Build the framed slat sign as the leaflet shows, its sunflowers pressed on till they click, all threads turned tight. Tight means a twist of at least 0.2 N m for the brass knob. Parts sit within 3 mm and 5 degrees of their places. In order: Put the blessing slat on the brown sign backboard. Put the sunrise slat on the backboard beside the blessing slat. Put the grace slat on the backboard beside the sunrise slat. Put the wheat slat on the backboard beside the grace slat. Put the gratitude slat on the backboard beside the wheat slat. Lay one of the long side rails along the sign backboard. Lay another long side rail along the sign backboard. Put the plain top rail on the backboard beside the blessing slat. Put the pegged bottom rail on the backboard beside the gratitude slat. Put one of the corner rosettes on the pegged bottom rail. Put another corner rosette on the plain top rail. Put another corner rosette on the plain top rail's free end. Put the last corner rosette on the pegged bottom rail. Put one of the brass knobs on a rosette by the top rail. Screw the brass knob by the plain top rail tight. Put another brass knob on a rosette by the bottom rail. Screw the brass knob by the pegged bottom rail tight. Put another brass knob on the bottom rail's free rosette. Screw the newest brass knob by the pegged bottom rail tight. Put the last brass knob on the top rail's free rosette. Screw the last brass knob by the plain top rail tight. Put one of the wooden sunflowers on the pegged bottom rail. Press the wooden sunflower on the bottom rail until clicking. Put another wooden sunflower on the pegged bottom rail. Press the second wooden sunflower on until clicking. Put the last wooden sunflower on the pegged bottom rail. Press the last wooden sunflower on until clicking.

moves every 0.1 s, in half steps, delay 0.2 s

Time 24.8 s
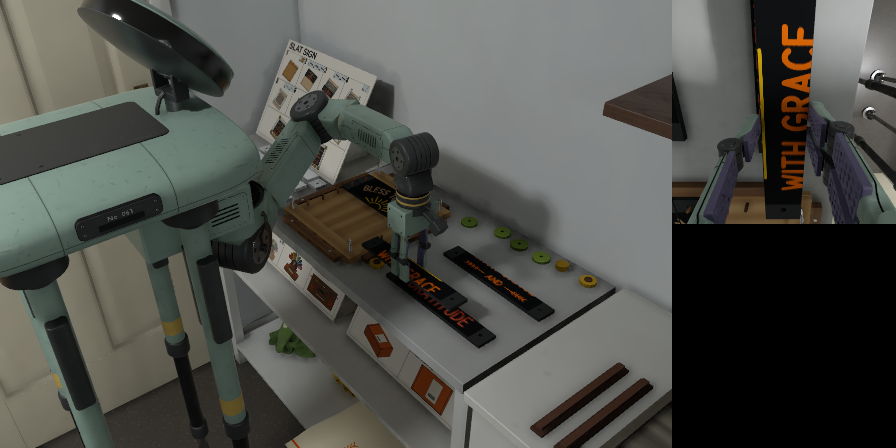C533 R528693513500600499418499443044e475648588

R485500618e397504531
R478500617e393492521
R474500618e392492514
R471500615e401496508
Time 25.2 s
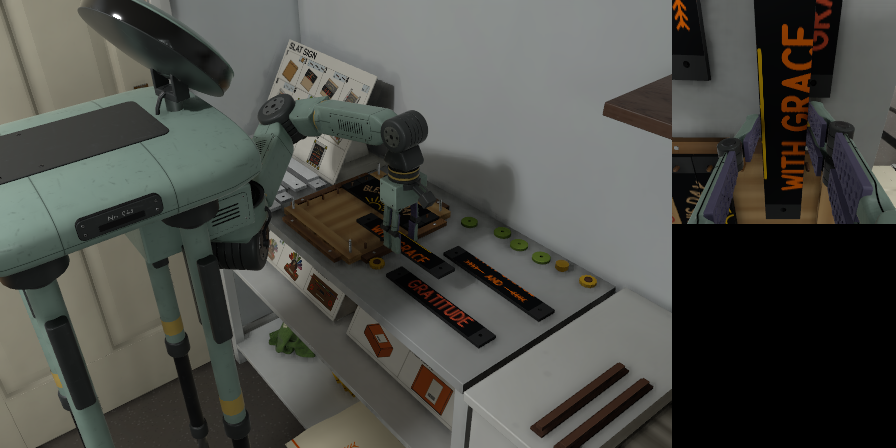C533 R525693537500600499418499443044e454651595

R467500611e401490500
R463502609e408494496
R458502608
R459508599e427506492
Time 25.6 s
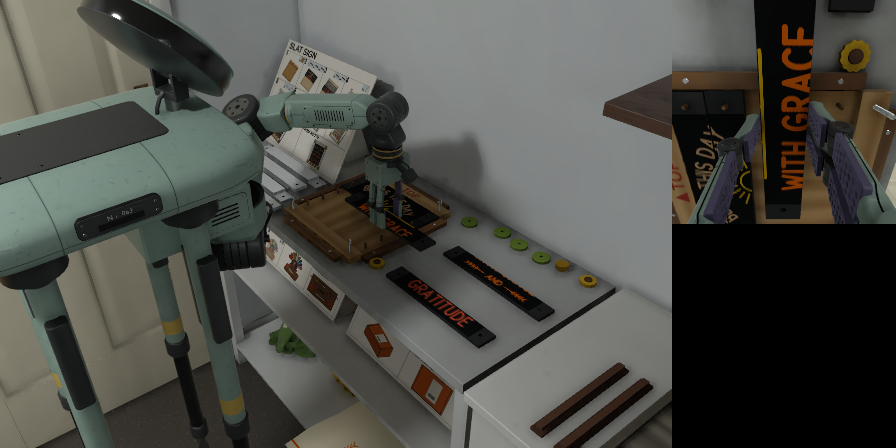C533 R518693560500600499418499443044e434649595

R466520581e441492487
R477526557e461496490
R489520529
hold
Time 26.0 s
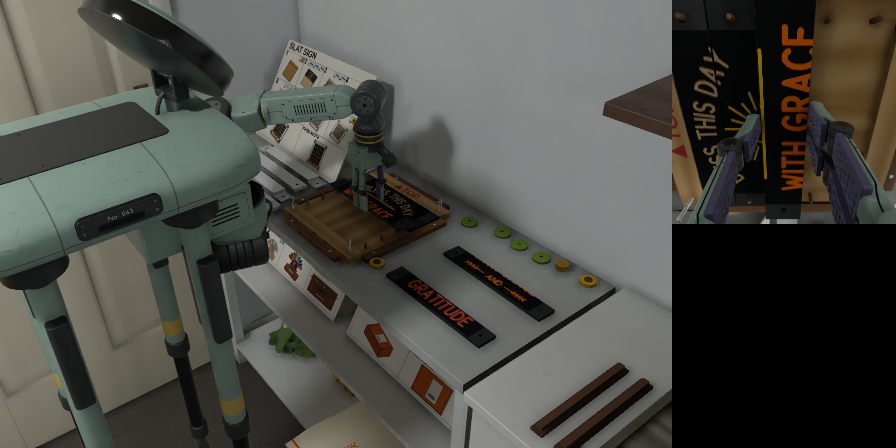C533 R510696579500600499418499443044e421650593

R500500500
hold
R500500500
R500504500
